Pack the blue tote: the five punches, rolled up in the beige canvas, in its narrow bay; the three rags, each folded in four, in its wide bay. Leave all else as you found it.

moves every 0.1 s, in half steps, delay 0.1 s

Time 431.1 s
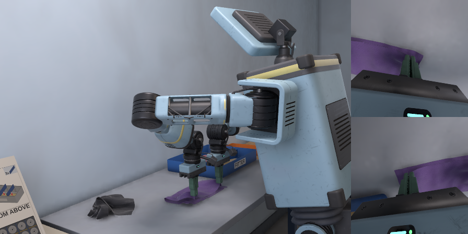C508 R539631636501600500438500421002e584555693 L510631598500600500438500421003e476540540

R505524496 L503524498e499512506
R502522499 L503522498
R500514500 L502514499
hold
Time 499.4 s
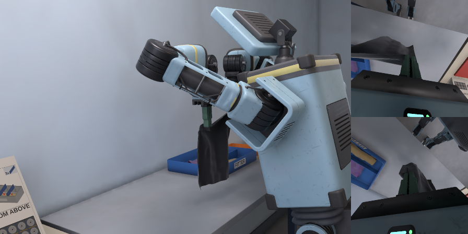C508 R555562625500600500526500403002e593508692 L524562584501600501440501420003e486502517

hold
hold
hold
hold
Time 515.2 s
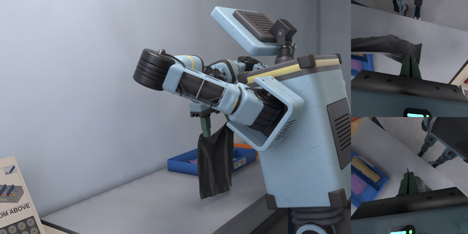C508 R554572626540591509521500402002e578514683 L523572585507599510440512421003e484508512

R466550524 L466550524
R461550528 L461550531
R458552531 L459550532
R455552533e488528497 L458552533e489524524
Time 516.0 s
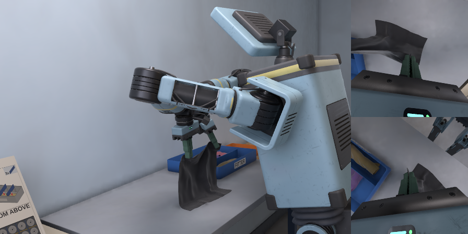C508 R536594640540591508521500402002e573528683 L505594598507599509440512421003e478520522

R456546532 L458546533
R455546533 L453546534
R453546534 L453546534e496522531
R453546534 L454544536
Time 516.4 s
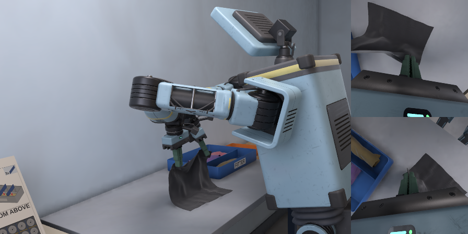C508 R526604647540591508521500402002e569535680 L495604606507599509440512421003e477526528

R456542532 L458540533
R464536528 L462536530
R469530525 L469530525
R476522519 L478520517
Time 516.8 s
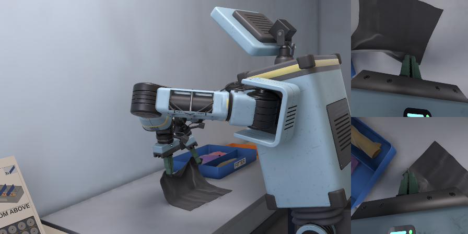C508 R517613654540591508521500402002e566542675 L486613613507599509440512421003e476532535

R486514508 L486512508
R499504498 L498504501
R511498491 L512500493
R522494485 L522496483
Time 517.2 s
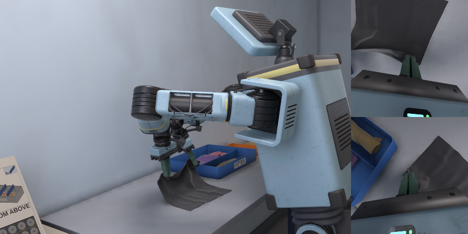C508 R515615655540591509521500402002e564544673 L484615614507599510440512421003e476534537

R530494479 L528494478
R531494475 L531494475
R531496475 L531496475e500488484
R533500477e509488511 L531500475e500490484
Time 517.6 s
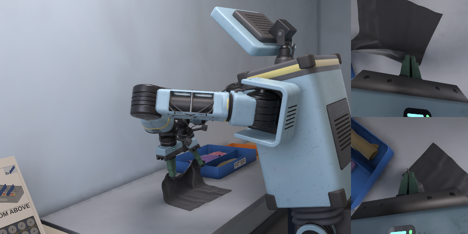C508 R522614651539592509521500402002e566543676 L491614609507599510440512421003e476533534

R533506477 L531506478e500496487
R531514475 L533514477
R530518476 L531518475
R520512487 L519512485
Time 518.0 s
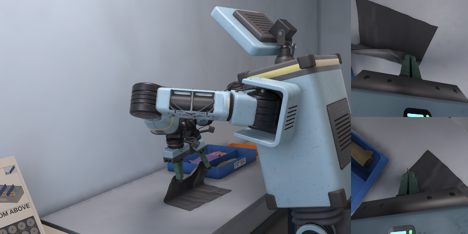C508 R529616645540591509521500402002e568541679 L498616604507599510440512421003e476531531

L506504495
R500500500
hold
hold
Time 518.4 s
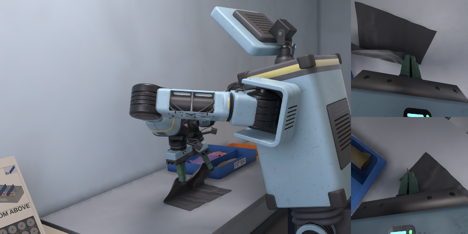C508 R530617644540591509521500402002e569542680 L499617603507599510440512421003e476532530

R513508484504500505500 L512508486500502500500
R525514470507500509500 L523518471498504501500
R530518466507498512500 L527522466497506502500
R528518471507498512500 L524520469497506502500
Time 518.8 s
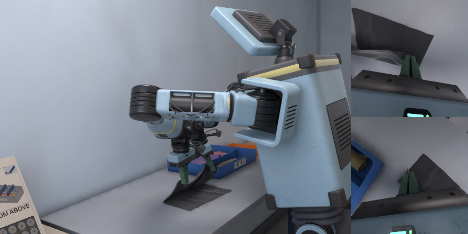C508 R534619640535593512521505402002e569542680 L502619599506599509438511422003e476533529

R523518474506500511500 L522520473497506502500
R520518477506500511500 L520522477497504502500
R520520480507500512500 L517522479497504502500e499504506
R516520482507500512500 L515522483497506502500
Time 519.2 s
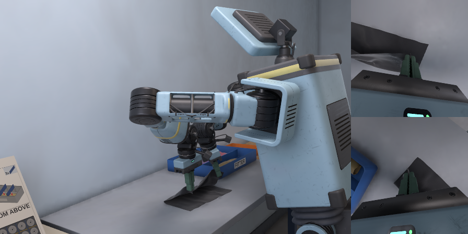C508 R539623635527595517521512403002e569542680 L507624593505600506435508424003e476535528

R513518484507500512500 L513522487497504502500
R511520489508498514500 L511522489496500501500
R510522490508498514500 L510524490496500501500
R510522490508500514500e490498485 L510526490497500502500
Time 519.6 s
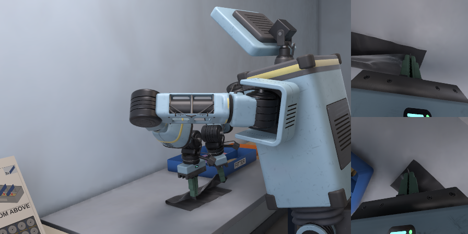C508 R542628632517596523520519404002e568543679 L510629591503600503434505425003e476537529

R509522493508500514500 L508526491497500502500
R506522495508500514500 L505524493497500502500
R506526495508500514500 L505526496497500502500
R503522498508500514500 L503524498
